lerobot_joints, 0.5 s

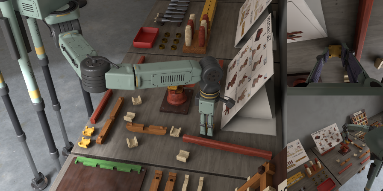R joints 39 92 -95 79 -87 86 30, 827 8 25, 0 0 -100, 17 -99 0, 33. Torso joints 587. Base. Camera 1211 -899 939, -46 64 -61, 84 53 -8
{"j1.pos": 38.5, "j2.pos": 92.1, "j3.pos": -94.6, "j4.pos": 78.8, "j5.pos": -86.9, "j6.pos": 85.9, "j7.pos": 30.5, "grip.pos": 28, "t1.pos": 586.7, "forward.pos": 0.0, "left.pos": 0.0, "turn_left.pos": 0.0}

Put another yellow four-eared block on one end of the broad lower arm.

{"j1.pos": 39.6, "j2.pos": 98.0, "j3.pos": -90.0, "j4.pos": 86.7, "j5.pos": -82.1, "j6.pos": 90.8, "j7.pos": 35.9, "grip.pos": 0, "t1.pos": 586.8, "forward.pos": 0.0, "left.pos": 0.0, "turn_left.pos": 0.0}
